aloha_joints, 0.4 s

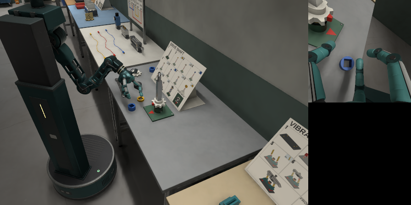R joints 77 13 128 -20 -84 125, 30 -454 100, -69 -44 -58, -59 81 9, 53, tips 0 -68 152, 24 14 153, -8 4 152. Torso joints 586. Base. Camera -900 -857 839, 76 21 -62, 27 -96 1
[1.347, 0.233, 2.236, -0.344, -1.462, 2.176, 0.36, 0.000, -0.068, 0.152, 0.024, 0.014, 0.153, -0.008, 0.004, 0.152, 0.586, 0.000, 0.000, 0.000]

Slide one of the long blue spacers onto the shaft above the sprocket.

[1.396, 0.136, 2.324, -0.264, -1.429, 2.120, 0.35, 0.000, -0.068, 0.152, 0.024, 0.014, 0.153, -0.007, 0.005, 0.152, 0.586, 0.000, 0.000, 0.000]
